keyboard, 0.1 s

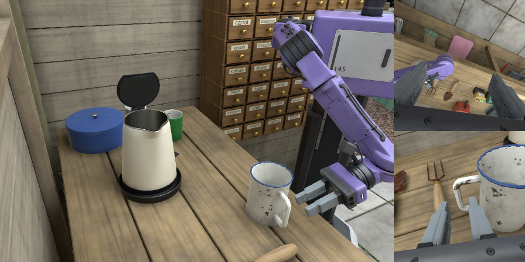R 262 467 517, -88 41 -25, -28 -1 96, 30. L 607 140 647, -19 97 -16, 63 0 -77, 94. Camera 1360, 1 48 88, 100 -3 0

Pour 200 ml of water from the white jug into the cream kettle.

-
